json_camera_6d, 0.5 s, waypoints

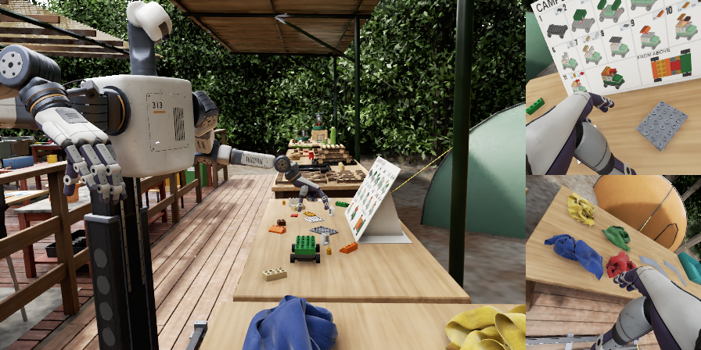R -273 26 643, 4 99 15, 88 4 -48, 96, tips 15 -12 123, 21 106 124, 4 106 125, -13 107 122, -28 104 102. L 207 136 1650, 10 99 -13, -97 7 -24, 96, tips 15 12 123, 24 -106 124, 6 -106 125, -10 -40 66, -21 -39 60. Base. Camera 468, -4 -99 -15
{"right": {"position": [-0.273, 0.026, 0.643], "rotation": [0.476, -0.151, 0.866, 0.878, 0.037, -0.477], "gripper": 0.096, "thumb": [0.015, -0.012, 0.123], "index": [0.021, 0.106, 0.124], "middle": [0.004, 0.106, 0.125], "ring": [-0.013, 0.107, 0.122], "little": [-0.028, 0.104, 0.102]}, "left": {"position": [0.207, 0.136, 1.650], "rotation": [0.226, -0.149, -0.963, -0.968, 0.072, -0.238], "gripper": 0.096, "thumb": [0.015, 0.012, 0.123], "index": [0.024, -0.106, 0.124], "middle": [0.006, -0.106, 0.125], "ring": [-0.010, -0.040, 0.066], "little": [-0.021, -0.039, 0.060]}, "base": [0.000, 0.000, 0.000]}

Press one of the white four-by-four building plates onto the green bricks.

{"right": {"position": [-0.273, 0.026, 0.643], "rotation": [0.477, -0.150, 0.866, 0.878, 0.039, -0.477], "gripper": 0.096, "thumb": [0.015, -0.012, 0.123], "index": [0.021, 0.106, 0.124], "middle": [0.004, 0.106, 0.125], "ring": [-0.013, 0.107, 0.122], "little": [-0.028, 0.104, 0.102]}, "left": {"position": [0.225, 0.121, 1.737], "rotation": [0.310, -0.237, -0.921, -0.937, 0.090, -0.339], "gripper": 0.096, "thumb": [0.015, 0.013, 0.123], "index": [0.024, -0.106, 0.124], "middle": [0.006, -0.107, 0.125], "ring": [-0.010, -0.040, 0.065], "little": [-0.021, -0.039, 0.059]}, "base": [0.000, 0.000, 0.000]}
